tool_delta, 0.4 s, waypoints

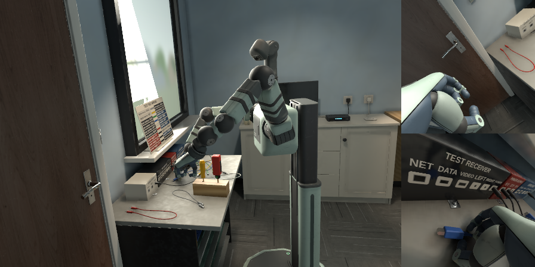R -210 739 1729, -27 96 -11, -37 0 93, 11, tips 14 23 90, 14 56 92, 5 36 62, -8 34 56. L -89 434 1030, 2 98 17, 99 0 -13, 10, tips 15 -24 90, 14 -55 91, 5 -37 62, -8 -34 56. Base. Camera 739, -2 25 97, 100 8 0

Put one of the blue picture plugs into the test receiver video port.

R508499493519524458501t500499500i500499500m500500500r500500499 L500500500500500500499t500500500i500500500m500500500r500499500 B500500500
